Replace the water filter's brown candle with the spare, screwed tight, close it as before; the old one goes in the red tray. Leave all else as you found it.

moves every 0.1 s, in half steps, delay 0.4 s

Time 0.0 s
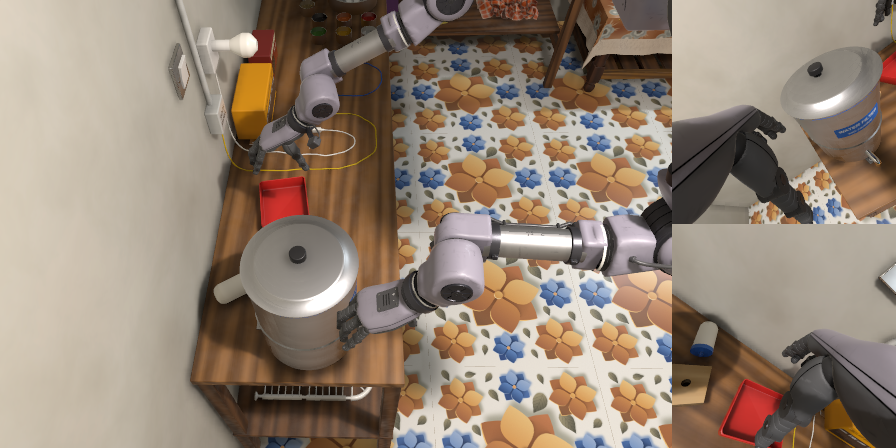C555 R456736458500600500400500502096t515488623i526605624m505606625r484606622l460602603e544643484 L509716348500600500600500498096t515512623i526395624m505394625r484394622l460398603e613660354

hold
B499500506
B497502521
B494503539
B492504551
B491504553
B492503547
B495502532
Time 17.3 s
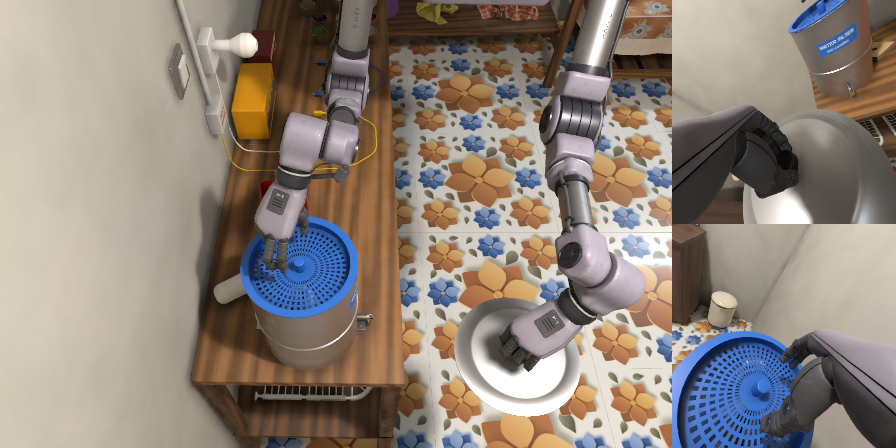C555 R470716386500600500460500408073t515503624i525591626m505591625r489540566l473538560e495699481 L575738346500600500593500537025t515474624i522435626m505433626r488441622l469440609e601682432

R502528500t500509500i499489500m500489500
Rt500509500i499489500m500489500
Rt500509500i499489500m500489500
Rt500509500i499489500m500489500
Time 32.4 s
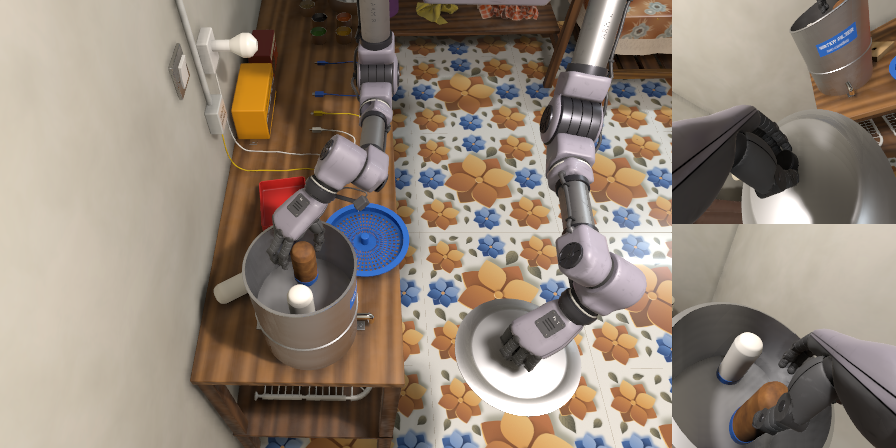C555 R468731395486598487425481437068t522499624i524582626m505582625r489540566l473538559e512701496 L575738346500600500593500537024t516474624i522435625m505434625r488441622l469440609e601682432

R530504507502502498500t503507501
R541512486513514483500t503502500 Lt502474491
R540518470524530469500
R524510469515564473500t501499500
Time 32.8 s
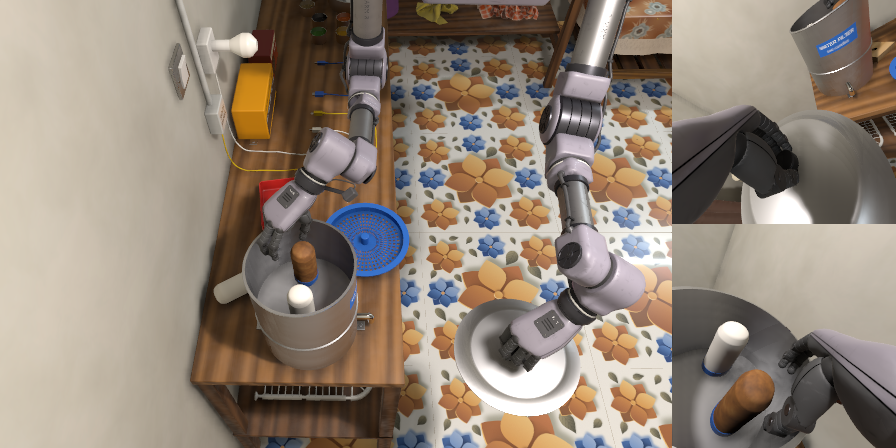C555 R464731401485598487425480436059t512508624i524582626m505582625r489540566l473538559e509700502 L575738346500600500593500537024t516474624i522435626m505434625r488441622l469440609e601682432

R509502484507596488500
R504500496502612498500
R500498496502614502500
R496498498502596502500
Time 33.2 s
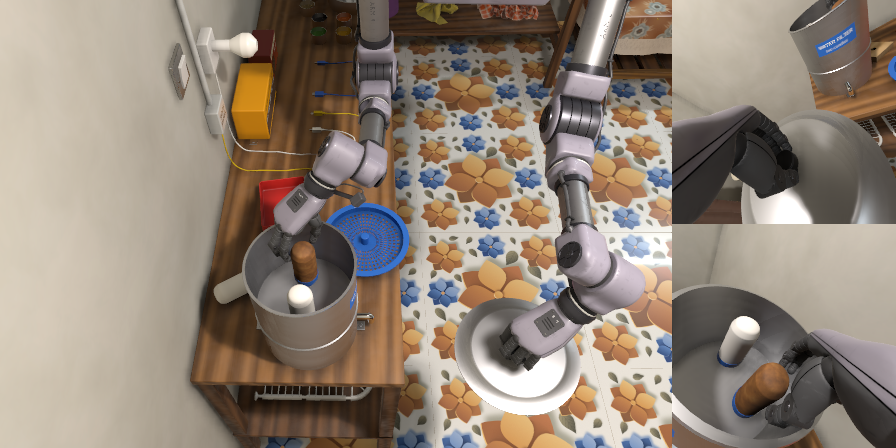C555 R472734398498600498414498449054t515513624i524582626m505582625r489540566l473538559e515700486 L575738346500600500593500537025t515474624i522435626m505433625r488441622l469440609e601682432

R494498500502574502500 Lt502475492i500512496
R496498502500544500500
hold
Lt503474491i500512496
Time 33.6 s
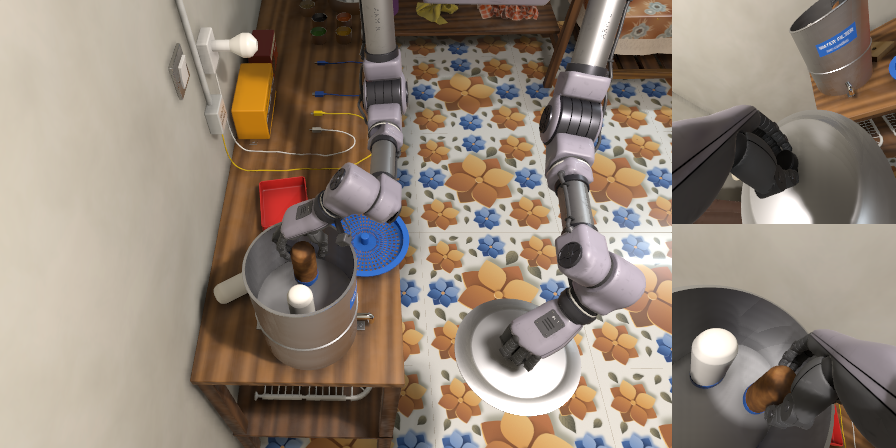C555 R472734396500600500403500526055t515512624i524582626m505582625r489540566l473538559e516696467 L575738346500600500593500537025t515474624i522435626m505433625r488441622l469440609e601682432

hold
Rt500502500i500498500m500498500 Lt503472490i499513496
R500500500500498500500t500505500i500495500m500495500
R500502500500492500500m500495500
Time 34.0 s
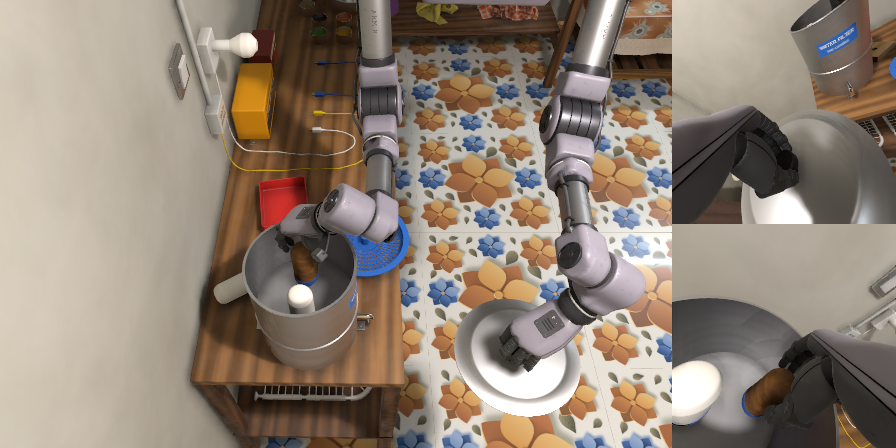C555 R472734397500600500414500551055t515512624i524582626m505582625r489540566l473538559e514695462 L575738346500600500593500537025t515474624i522435625m505434625r488441622l469440609e601682432

R500502500500474500500t500505500i500495500m500495500
R500500500500452500500i500499500m500499500
R500500502500424500500t501519497i499492499m500492498r500500498l500500498
R502502502500402500500t503534491i499484497m500485495r500500497
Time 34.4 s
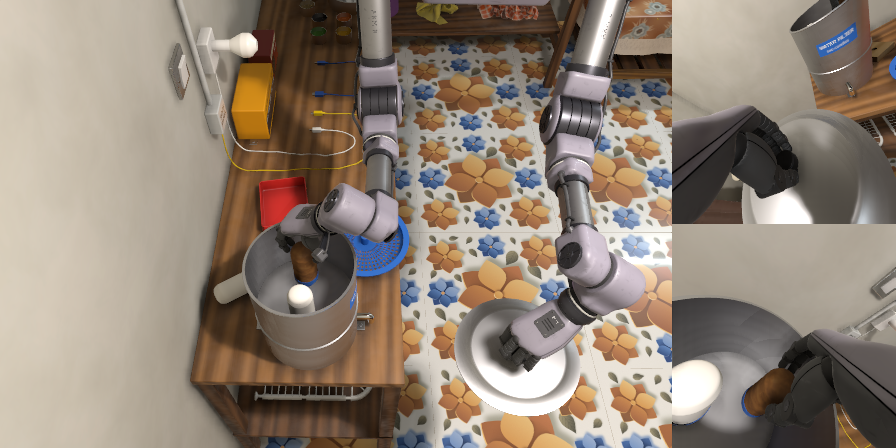C555 R472734397500600500413500549049t515514625i523578626m505578625r489540566l473538559e514695463 L575738346500600500593500537024t515474624i522435625m505433625r488441622l469440609e601682432

R500500502500390500500t503540487i499481496m500482494l500500497
R500500502500386500500t502535489i499483496m500484495r500500497
R498500502498386500500t502533490i499482496m500483495r500500497l500500498
R498500502498386500500t502527493i499485497m500486496l500500498
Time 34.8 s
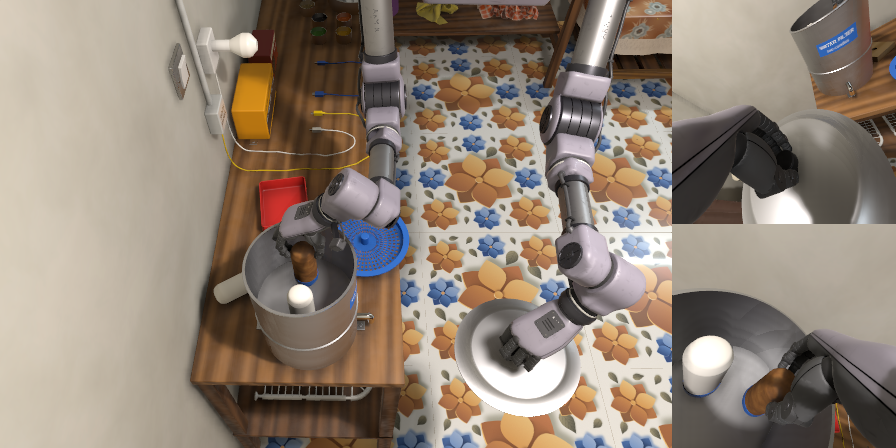C555 R472734396501600500400501498045t515517624i523577625m505577625r489540564l473538558e517698475 L575738346500600500593500537024t515474624i522435625m505433625r488441622l469440609e601682432

R498500502498388500500t501522495i499488498m500489497r500500497l500500498
R498500502498388500500t501517497i499491499m500491498l500501498
R498500502498388500500t500513498i500493499m500493499r500501497l500501498
R498500502500386498500t500511498i500494499m500494499l500501498
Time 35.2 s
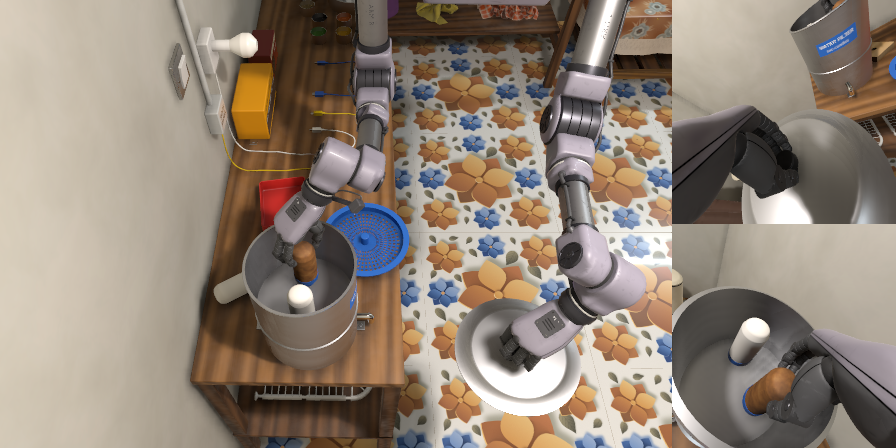C555 R472734397500600501435501424044t515517624i523576625m505577625r489540561l473538555e508701492 L575738346500600500593500537024t515474624i522435625m505433625r488441622l469440609e601682432

R498500502500388498500r500501498l500501498
R498500502500388498500t500516498i499491499m500492498r500501499
R498500502500390498500t501523496i499488498m500488497r500501499l500501499
R498500500500388498500t501526495i499487498m500487497r500501499
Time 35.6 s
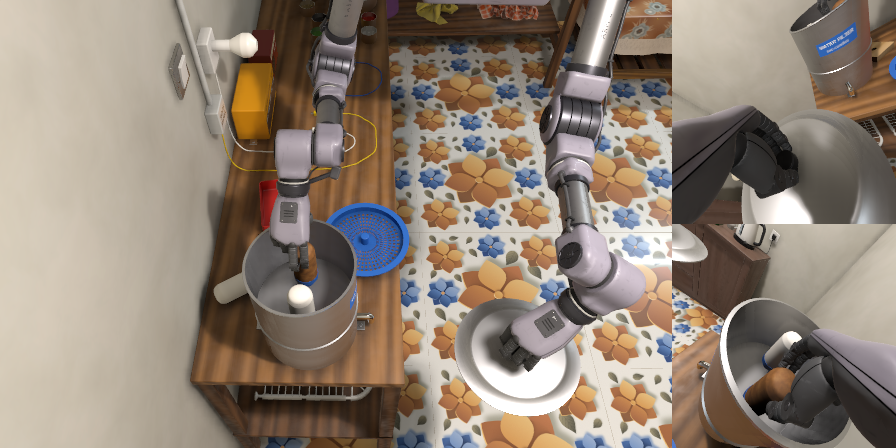C555 R472734397499600500512501401045t515516624i523577625m505577625r488541558l473539553e481696499 L575738346500600500593500537024t515474624i522435625m505433625r488441622l469440609e601682432

R498498500502384498500r500501499
R498496500502390498500t502524495
R500492498502404498500t502522495i499488498m500488497
R500490498502428498500t502520496i499489498m500489497
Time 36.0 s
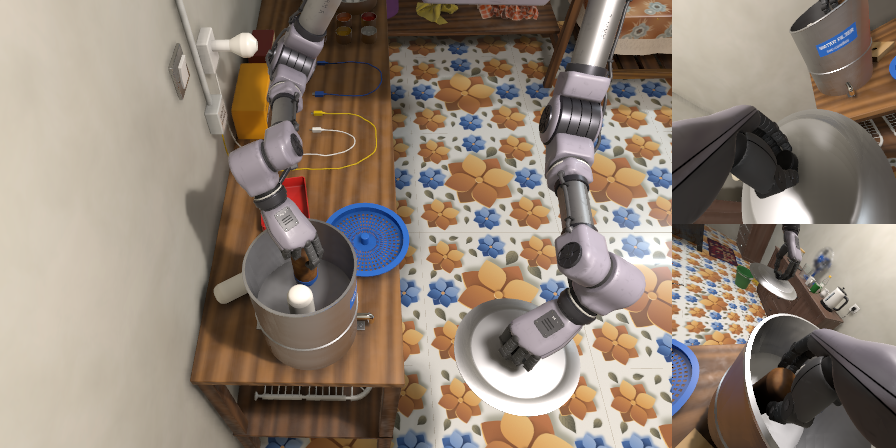C555 R472734397499600500582501442044t514517624i523576625m505577625r488542556l472540551e464689488 L575738346500600500593500537024t515474624i522435625m505433625r488441622l469440609e601682432

R500492500502458498500t502519496i499490498m500490497
R500496500502484500500t502518497i499491499
Rt502517497m500491498
Rt502518497
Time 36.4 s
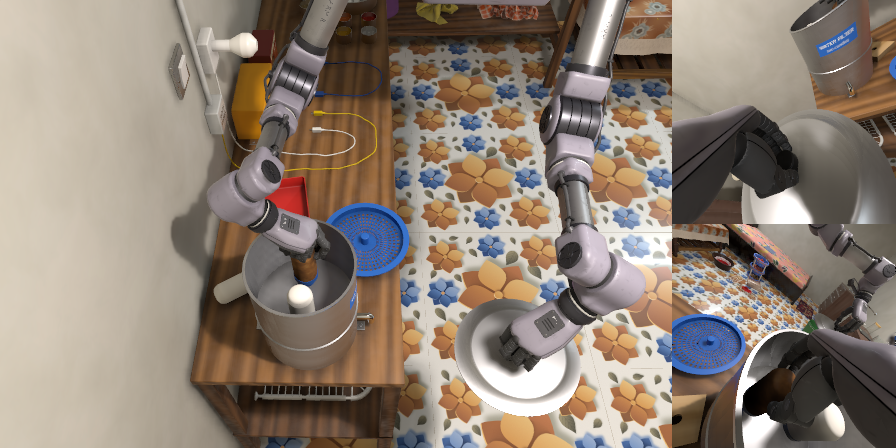C555 R472733397500600499600500508044t514517624i523576625m505577625r488543556l472540551e469688468 L575738346500600500593500537024t515474624i522435625m505433625r488441622l469440609e601682432

R500494498500504500500
R500480500500518500500t502517497
R498460500500536502500
R496432500502554504500t502516498i499492499
